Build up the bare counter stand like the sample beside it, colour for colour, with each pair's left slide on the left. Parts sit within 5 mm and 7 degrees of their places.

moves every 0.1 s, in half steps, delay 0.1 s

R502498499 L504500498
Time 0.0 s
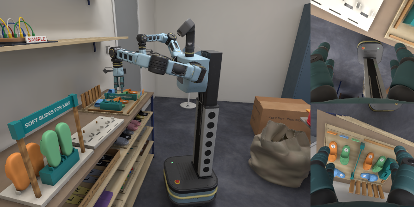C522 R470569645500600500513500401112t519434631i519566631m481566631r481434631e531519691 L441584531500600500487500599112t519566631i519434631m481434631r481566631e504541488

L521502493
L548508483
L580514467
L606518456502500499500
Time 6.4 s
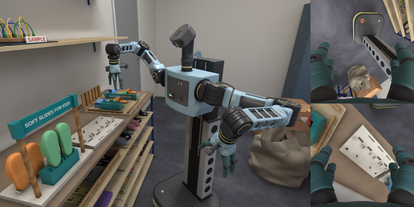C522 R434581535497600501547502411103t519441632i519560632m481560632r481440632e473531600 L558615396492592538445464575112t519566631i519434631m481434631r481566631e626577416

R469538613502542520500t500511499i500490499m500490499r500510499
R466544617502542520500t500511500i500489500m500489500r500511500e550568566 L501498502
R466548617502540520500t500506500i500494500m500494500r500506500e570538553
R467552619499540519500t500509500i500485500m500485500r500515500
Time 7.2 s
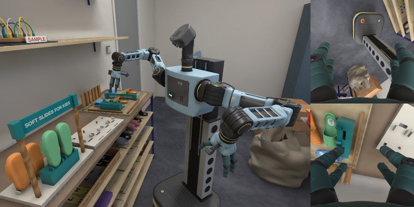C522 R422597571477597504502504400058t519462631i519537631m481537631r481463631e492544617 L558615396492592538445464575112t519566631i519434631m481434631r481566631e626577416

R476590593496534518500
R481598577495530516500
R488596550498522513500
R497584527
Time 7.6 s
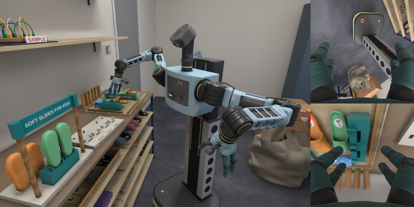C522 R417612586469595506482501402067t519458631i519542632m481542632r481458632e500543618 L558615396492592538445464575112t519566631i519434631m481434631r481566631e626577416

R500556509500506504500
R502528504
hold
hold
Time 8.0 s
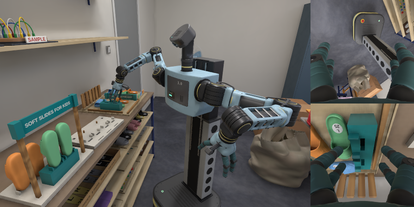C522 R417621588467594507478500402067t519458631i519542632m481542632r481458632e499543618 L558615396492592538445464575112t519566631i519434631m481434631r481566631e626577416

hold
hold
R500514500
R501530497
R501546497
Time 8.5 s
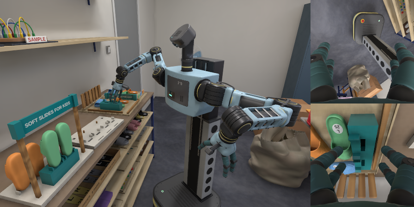C522 R417622588466594507478500402067t519458631i519542632m481542632r481458632e499543618 L558615396492592538445464575112t519566631i519434631m481434631r481566631e626577416

R502552499
R500550500
R503542501
R500534500
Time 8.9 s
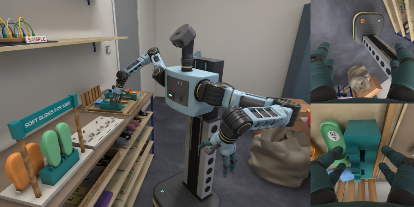C522 R417631588467594507478500402067t519458631i519542632m481542632r481458632e495545618 L558615396492592538445464575112t519566631i519434631m481434631r481566631e626577416

R502528499t500506500i500495500m500495500r500505500
R500518500t500512500i500489500m500489500r500511500
Rt500512500
Rt500503499i500496499m500496499r500504499
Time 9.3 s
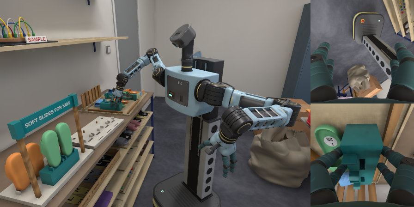C522 R417635588466594507478500402053t519466631i519535632m481535632r481465632e493546618 L558615396492592538445464575112t519566631i519434631m481434631r481566631e626577416

Rt500511497i500482496m500482496r500517496
Rt500523493i500464488m500465488r500534488
R503496501t500530490i500455481m500455481r500544481
R503482501
R502462499r500542482
R500442500e526492502
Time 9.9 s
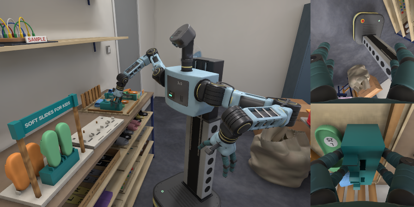C522 R417634588467594507478500402049t519468630i519534631m481533631r481468631e494545618 L558615396492592538445464575112t519566631i519434631m481434631r481566631e626577416

R499426498500498500500e531492503
R497410486501486497500
R492400468502470495500
R480410434502450492500
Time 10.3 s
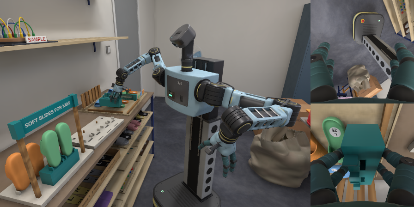C522 R417621587467594506482500402049t519468630i519534631m481533631r481468631e498544618 L558615396492592538445464575112t519566631i519434631m481434631r481566631e626577416

R470430400501434490500
R461452375501426490500
R458468366500422491500
R458480361497422495500
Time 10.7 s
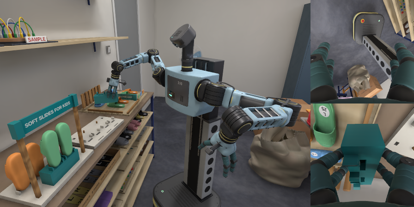C522 R412610570473596497519502402049t519468630i519534631m481533631r481468631e485551618 L558615396492592538445464575112t519566631i519434631m481434631r481566631e626577416

R460488360496422497500
R460498360496424500500
R460506360494424501500e380642422
R460516360491424505500e395628405
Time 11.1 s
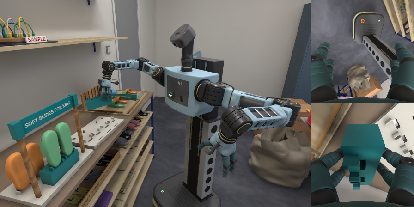C522 R406608550479597486555500417049t519468630i519534631m481533631r481468631e469565613 L558615396492592538445464575112t519566631i519434631m481434631r481566631e626577416

R461524362490422508500
R467544374490422510500
R472562395490428510500
R483574432491450509500
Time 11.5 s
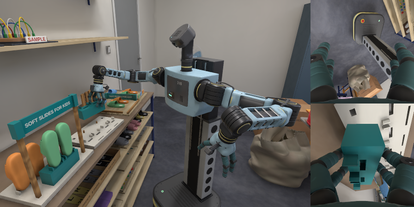C522 R398614525488595472589498454049t519468630i519534631m481533631r481468631e452587594 L558615396492592538445464575112t519566631i519434631m481434631r481566631e626577416

R491572466
R499552489497490504500
hold
hold
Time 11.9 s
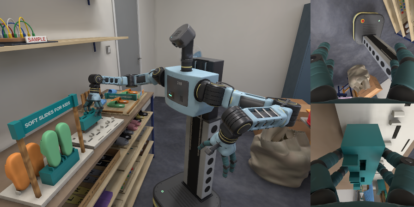C522 R397624518490594468595499469049t519468630i519534631m481533631r481468631e452590591 L558615396492592538445464575112t519566631i519434631m481434631r481566631e626577416

hold
hold
hold
R502498504498500501500
hold
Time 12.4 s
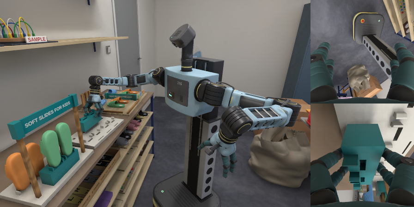C522 R397625518490594468595500470049t519468630i519534631m481533631r481468631e452590592 L558615396492592538445464575112t519566631i519434631m481434631r481566631e626577416

R501500502496500502500
R499502503494500501500
R499508503
R500510504
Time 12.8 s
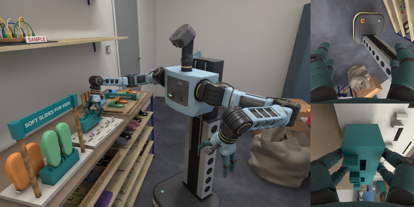C522 R396626518490594466595500470049t519468630i519534631m481533631r481468631e452590593 L558615396492592538445464575112t519566631i519434631m481434631r481566631e626577416

R502512504
R501512502
R503512501
R503514501
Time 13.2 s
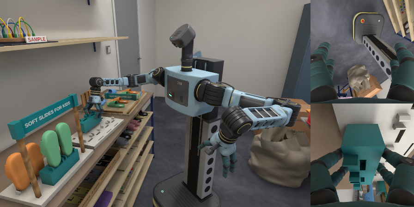C522 R396628518490593465595499470049t519468630i519534631m481533631r481468631e453591593 L558615396492592538445464575112t519566631i519434631m481434631r481566631e626577416

R501516502
R501516502
R501516502
R501514502
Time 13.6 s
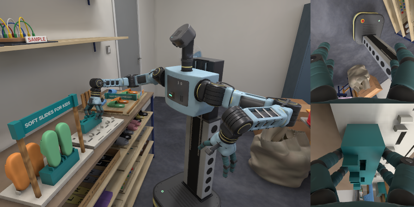C522 R396630518490593466595499470049t519468630i519534631m481533631r481468631e453591593 L558615396492592538445464575112t519566631i519434631m481434631r481566631e626577416

hold
hold
hold
R501500502
R501498502498500501500t500521494i500465488m500465488r500533489
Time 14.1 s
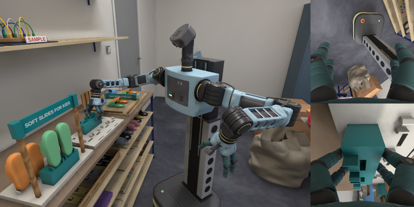C522 R396631518490593466595499470049t519468630i519534631m481533631r481468631e453591593 L558615396492592538445464575112t519566631i519434631m481434631r481566631e626577416

Rt500507499i500487498m500488498r500512498
Rt500499500i500501500m500501500r500499500
Rt500497500i500503500m500503500r500497500
Rt500495500i500505500m500505500r500495500
Rt500491501i500508500m500508500r500491500
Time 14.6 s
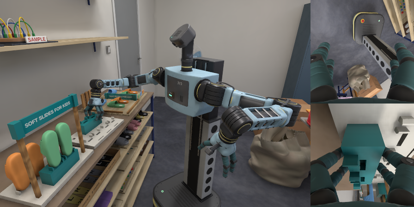C522 R396631518489593465595499470054t519466630i519537631m481536631r481465631e453591593 L558615396492592538445464575112t519566631i519434631m481434631r481566631e626577416

hold
Rt500495501i500503500m500504500r500495500
Rt500499500m500501500
hold
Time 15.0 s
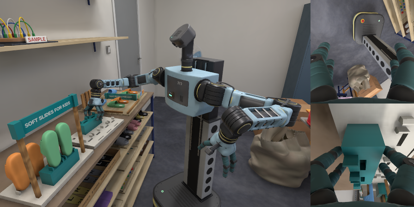C522 R396631518489593465595500470068t519458631i519542631m481543631r481458631e453591594 L558615396492592538445464575112t519566631i519434631m481434631r481566631e626577416

R503494501
R503476505
R505450509t500506500i500494500m500494500r500506500
R506422515t500512500i500488500m500488500r500512500
R508400518t500512500i500488500m500488500r500512500
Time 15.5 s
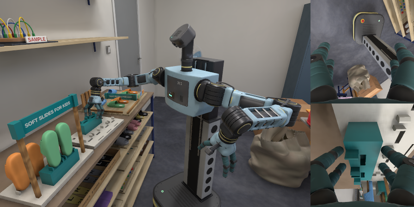C522 R397625519489593465595500470059t519463631i519538631m481538631r481462631e453589594 L558615396492592538445464575112t519566631i519434631m481434631r481566631e626577416

R512382526t500512500i500488500m500488500r500512500
R515372535t500512500i500488500m500488500r500512500
R523372551t500512500i500488500m500488500r500512500
R530378568t500510500i500488500m500488500r500512500
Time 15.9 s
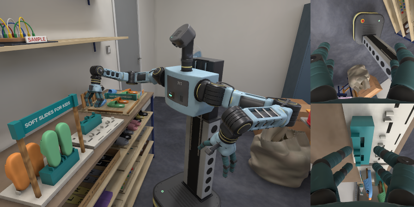C522 R398607523489593465595500470033t519476631i519526631m481526631r481474631e453585595 L558615396492592538445464575112t519566631i519434631m481434631r481566631e626577416

R537390584502500499500t500504499i500494498m500493498r500506498
R542400598504500498500t500513495i500480492m500480492r500520492
R546414609505498497500t500504499i500494498m500494498r500506498
R550426616506498499500t500512496i500482493m500482493r500518493
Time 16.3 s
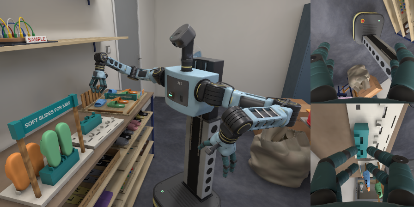C522 R404589537489593466595500469007t519488629i519512628m481512628r481489628e456577602 L558615396492592538445464575112t519566631i519434631m481434631r481566631e626577416

R554436623508496498500t500498502i500501502m500501502r500499502
R558446626508498498500t500507497i500489496m500489496r500511496
R559454628508498498500t500493503i500510505m500509504r500491504e613418556
R558462630508498498500
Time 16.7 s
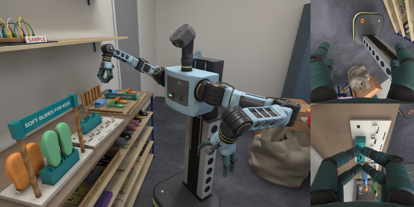C522 R414578560490595470596501471000t519491628i519505627m481507628r481494628e475560616 L558615396492592538445464575112t519566631i519434631m481434631r481566631e626577416

R559470632510496497500
R558478635510496497500r500495502
R559486636510498497500e600460516
R559492636510498497500e601454506
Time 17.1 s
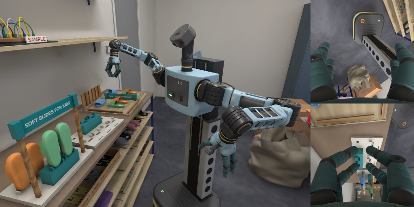C522 R422574579491596473596501473013t519485631i519515631m481515631r481485631e488555620 L558615396492592538445464575112t519566631i519434631m481434631r481566631e626577416

R561496635511498496500e595456498
R560502634511496496500e580472497
R558508635511496496500
R558516635511496496500
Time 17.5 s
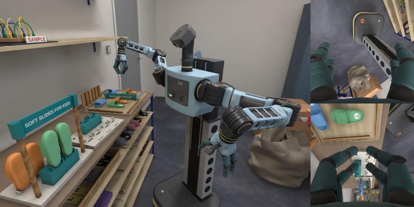C522 R431574601493597478597501474014t519485631i519515631m481515631r481485631e504549621 L558615396492592538445464575112t519566631i519434631m481434631r481566631e626577416

R555522634511498496500
R557528633511498496500
R556536631512498498500
R557542628514498497500
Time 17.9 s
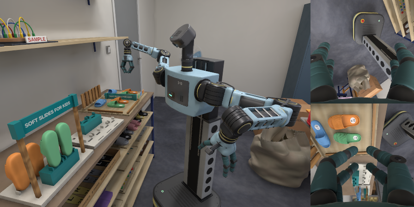C522 R442578626495598483597501476014t519485631i519515631m481515631r481485631e515550621 L558615396492592538445464575112t519566631i519434631m481434631r481566631e626577416

R555552625514496497500
R554560623513496495500
R550570621511496496500
R547578615511498496500
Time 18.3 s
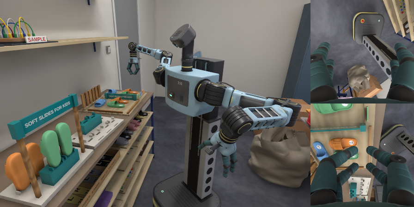C522 R451587647496599489597501478014t519485631i519515631m481515631r481485631e519552621 L558615396492592538445464575112t519566631i519434631m481434631r481566631e626577416

R544590606512498498500e508530507
R541600596514498497500e508540510
R536612583512496498500
R530620570511496496500
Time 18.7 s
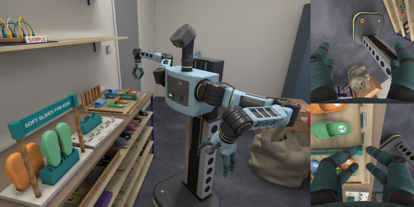C522 R457601662497600494598501478014t519485631i519515631m481515631r481485631e520556622 L558615396492592538445464575112t519566631i519434631m481434631r481566631e626577416

R521630555
R515634540510498497500
R508622523
R503600510
